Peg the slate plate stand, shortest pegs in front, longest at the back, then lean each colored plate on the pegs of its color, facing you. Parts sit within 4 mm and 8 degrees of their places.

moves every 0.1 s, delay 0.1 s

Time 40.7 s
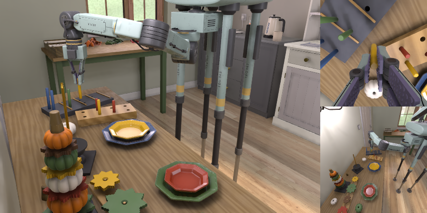C523 R410584533499600499600501492009e489531494

R481500549500500501500e468493523
R484510543
R487519535
R492522521
R496520509
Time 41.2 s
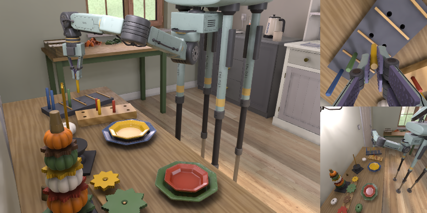C523 R402589556499600498600501492009e475531503

R499512503
hold
R500500500
hold
R500501499
R500506499
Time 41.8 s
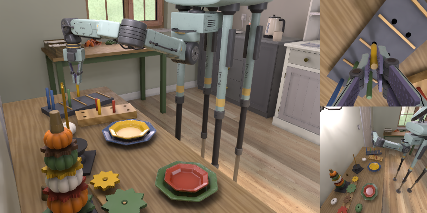C523 R401593557498600499600502493009e474533503

R501512498
R501514498
R501512499
R500511500
R500511500
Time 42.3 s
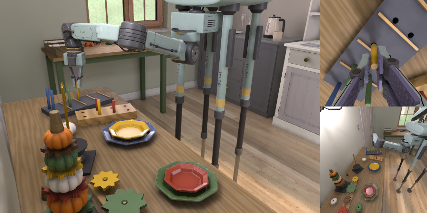C523 R401598556498600499600502492009e474536502

R500513500
R500514499
R500513499
R500511499
R500510499
